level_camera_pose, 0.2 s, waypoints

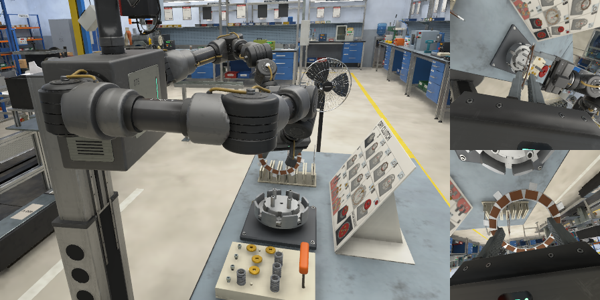R 162 377 949, -11 70 70, -99 -1 -15, 88. L 162 315 1031, 12 73 -67, 17 -68 -71, 14. Base. Camera 575, -1 36 93, 100 2 0
R541594487489570570401499485088 L541579508512573433517432429014 B500500500

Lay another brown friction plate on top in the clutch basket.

R540596484490577563401500485092 L550581516517583446540445427014
